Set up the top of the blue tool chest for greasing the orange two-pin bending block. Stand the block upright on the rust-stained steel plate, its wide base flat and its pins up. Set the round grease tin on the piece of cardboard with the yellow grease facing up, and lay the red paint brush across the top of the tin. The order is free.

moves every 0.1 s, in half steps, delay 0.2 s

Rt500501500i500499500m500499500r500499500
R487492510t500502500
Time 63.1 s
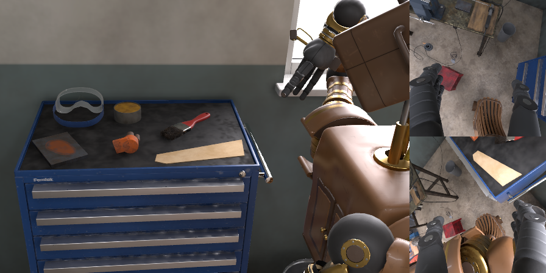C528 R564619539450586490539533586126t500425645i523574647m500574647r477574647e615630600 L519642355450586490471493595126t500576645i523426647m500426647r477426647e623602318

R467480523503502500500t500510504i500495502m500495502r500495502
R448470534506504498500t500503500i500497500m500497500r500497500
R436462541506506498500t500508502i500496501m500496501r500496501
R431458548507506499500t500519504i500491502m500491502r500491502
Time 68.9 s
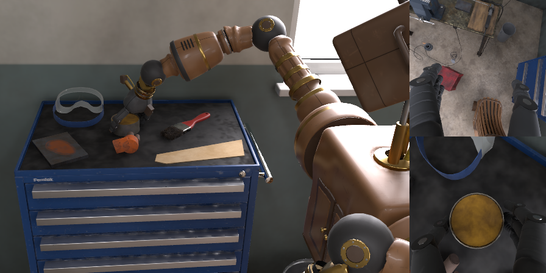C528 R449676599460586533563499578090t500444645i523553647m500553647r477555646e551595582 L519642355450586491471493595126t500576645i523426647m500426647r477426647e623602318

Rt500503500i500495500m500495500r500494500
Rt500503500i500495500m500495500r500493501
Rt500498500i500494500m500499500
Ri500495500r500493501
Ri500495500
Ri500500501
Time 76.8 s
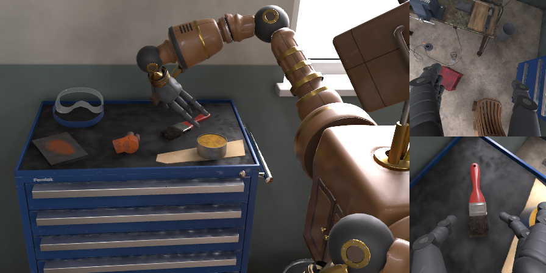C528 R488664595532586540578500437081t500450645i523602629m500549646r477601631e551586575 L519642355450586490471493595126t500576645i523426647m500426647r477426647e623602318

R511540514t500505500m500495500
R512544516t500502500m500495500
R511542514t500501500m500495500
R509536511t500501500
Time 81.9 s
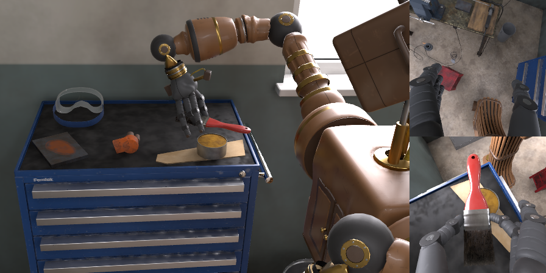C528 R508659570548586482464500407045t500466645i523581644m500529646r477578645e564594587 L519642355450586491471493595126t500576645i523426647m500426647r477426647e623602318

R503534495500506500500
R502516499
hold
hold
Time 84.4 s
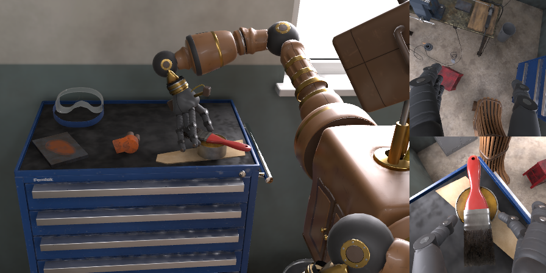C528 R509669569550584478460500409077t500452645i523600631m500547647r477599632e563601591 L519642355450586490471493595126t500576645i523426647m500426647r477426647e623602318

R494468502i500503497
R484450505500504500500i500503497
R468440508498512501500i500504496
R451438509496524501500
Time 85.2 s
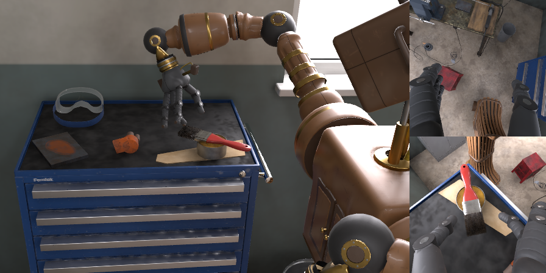C528 R493650572540583461437494423078t500451645i523600632m500547647r477602629e553590580 L519642355450586491471493595126t500576645i523426647m500426647r477426647e623603318

R422504511490548503500
R422518511490548503500
R425530511491548505500
R431536509491544505500
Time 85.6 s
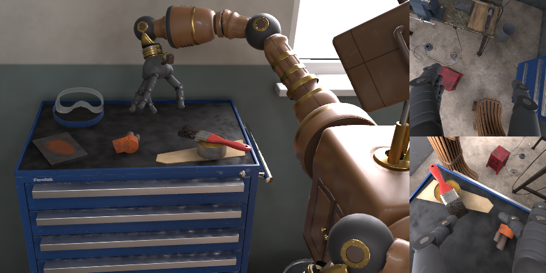C528 R475650573521580444414488450078t500451645i523600632m500547647r477602629e543595576 L519642355450586491471493595126t500576645i523426647m500426647r477426647e623603318

R439538507491540505500
R447538507492536503500
R454536506494530502500
R468528505497522502500
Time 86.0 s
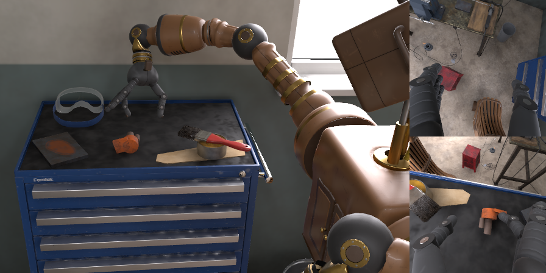C528 R460658575501576436403484479078t500451645i523600632m500547647r477602629e537601576 L519642355450586491471493595126t500576645i523426647m500426647r477426647e623602318

R487512503
hold
hold
hold
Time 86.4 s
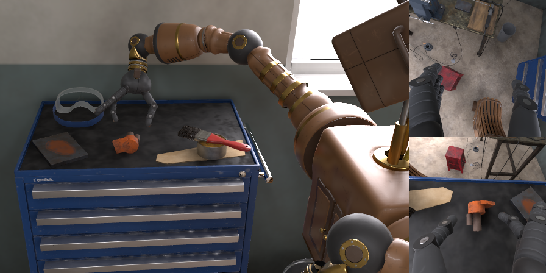C528 R456661575494575435402483489078t500451645i523600632m500547647r477602629e536603577 L519642355450586490471493595126t500576645i523426647m500426647r477426647e623602318

R497524487t500504500i500503497m500496500
R497548474t500505500m500495500
R499554473m500495500
R500548477m500495500
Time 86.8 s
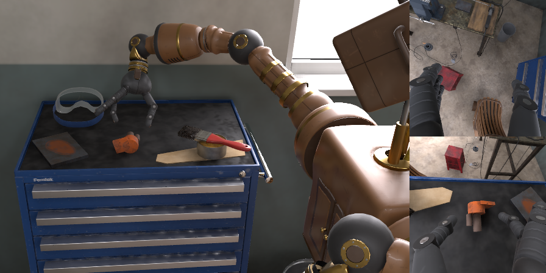C528 R456665573494576435402483489076t500452645i523600632m500546647r477602629e536603577 L519642355450586490471493595126t500576645i523426647m500426647r477426647e623602318

R499538483t500502500m500495500
R499528486t500504500
R499516493t500504500
R500506497t500504500i500503497m500494500r500499501
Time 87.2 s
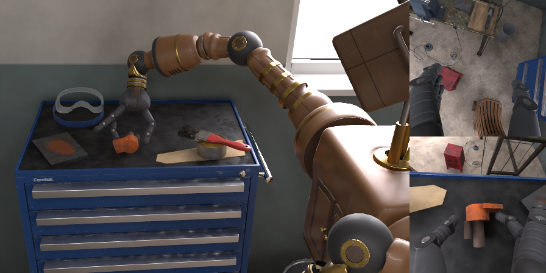C528 R455675569494576435402483489067t500456645i523599632m500540647r477602629e535605577 L519642355450586490471493595126t500576645i523426647m500426647r477426647e623602318

Rt500510499i500500499m500484498r500495504
Rt500515498i500497503m500476495r500494505
Rt500500501i500502498m500504500r500501499
Rt500496500i500507494m500512501r500504497
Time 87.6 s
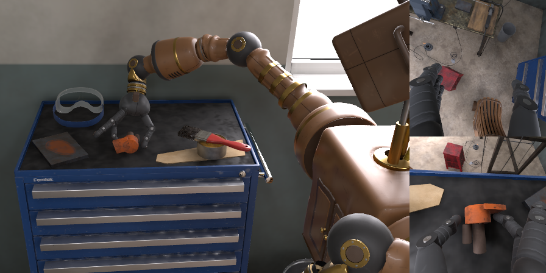C528 R455676568494576435402483489051t500462645i523597634m500531646r477600631e535605577 L519642355450586490471493595126t500576645i523426647m500426647r477426647e623602318

Rt500494501i500506495m500514502
Rm500507501
Rt500502500i500501499m500499500
Rt500505500m500495500
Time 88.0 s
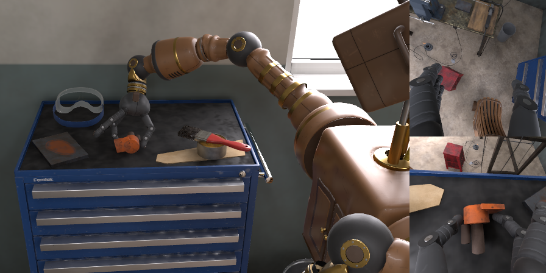C528 R455676568494576435402483489060t500461645i523602630m500539647r477603629e535605577 L519642355450586490471493595126t500576645i523426647m500426647r477426647e623602318

hold
Rt500505500m500495500
Rt500505500m500495500
Rt500505500m500495500
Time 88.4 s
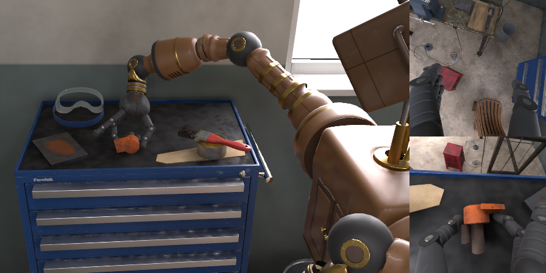C528 R455676568494576435402483489054t500464645i523601631m500536647r477603629e535605577 L519642355450586490471493595126t500576645i523426647m500426647r477426647e623602318

Rt500500499m500495500
R500498500t500498500m500494500
Rm500494500
Rt500507499i500501499m500491498r500499501
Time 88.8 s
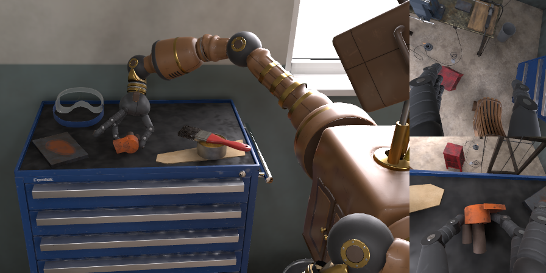C528 R455676568494576435402483489046t500467645i523601631m500531647r477603629e535605577 L519642355450586490471493595126t500576645i523426647m500426647r477426647e623602318

Rt500517496i500498501m500480493r500496503
Rt500526492i500495504m500469487r500493506
Ri500493505m500468487r500493505
Rt500525492i500495504m500467486r500494505
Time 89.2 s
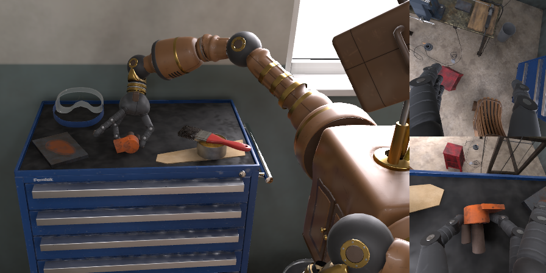C528 R455676568494576435402483489042t500467645i523598633m500528646r477600631e535605577 L519642355450586490471493595126t500576645i523426647m500426647r477426647e623602318

Ri500497502r500494505
Ri500499501r500493504
Ri500499501m500467487
Ri500498501
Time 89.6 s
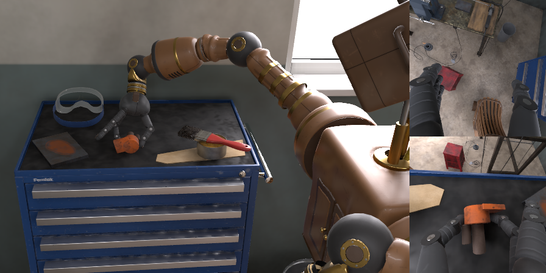C528 R455676568494576435402483489041t500468644i523590639m500527646r477592638e535605577 L519642355450586490471493595126t500576645i523426647m500426647r477426647e623602318

hold
R500486500
R500470500
R500448500
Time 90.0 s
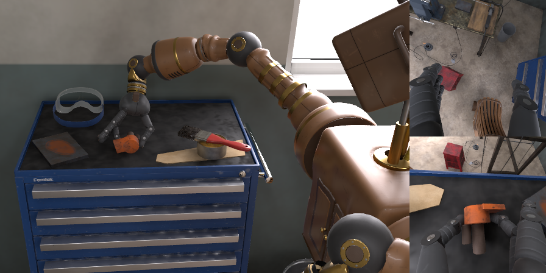C528 R455676568494576435402483489041t500468644i523585642m500527646r477584643e535605577 L519642355450586490471493595126t500576645i523426647m500426647r477426647e623602318

R501430502501498502500
R496430498507492509500
R488442494513482520500
R482462494518476526500
